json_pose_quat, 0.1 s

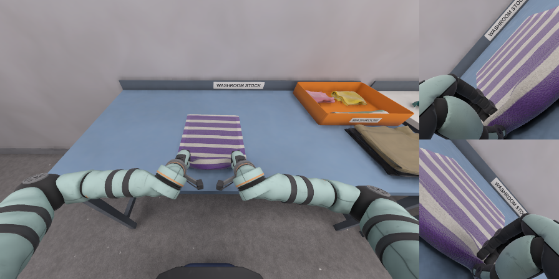R 499 -96 830, 32 -1 -95, 95 -2 32, 5, tips 13 30 104, 17 48 105, 4 48 105. L 504 88 831, 32 -1 -95, -95 2 -32, 8, tips 12 -29 104, 17 -48 105, 4 -49 105. Base. Head 0 34. Camera 191 0 1295, 69 0 -72, 0 -100 0
{"right": {"position": [0.499, -0.096, 0.830], "rotation": [0.116, 0.705, 0.691, 0.111], "gripper": 0.005, "thumb": [0.013, 0.030, 0.104], "index": [0.017, 0.048, 0.105], "middle": [0.004, 0.048, 0.105]}, "left": {"position": [0.504, 0.088, 0.831], "rotation": [0.112, -0.689, 0.706, -0.116], "gripper": 0.008, "thumb": [0.012, -0.029, 0.104], "index": [0.017, -0.048, 0.105], "middle": [0.004, -0.049, 0.105]}, "base": [0.000, 0.000, 0.000], "head": [0.000, 0.599]}

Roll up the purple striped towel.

{"right": {"position": [0.503, -0.095, 0.835], "rotation": [0.076, 0.710, 0.695, 0.076], "index": [0.017, 0.047, 0.104], "middle": [0.004, 0.047, 0.105]}, "left": {"position": [0.509, 0.088, 0.835], "rotation": [0.074, -0.695, 0.711, -0.079], "gripper": 0.007, "thumb": [0.013, -0.029, 0.104], "middle": [0.003, -0.049, 0.106]}, "head": [0.000, 0.597]}
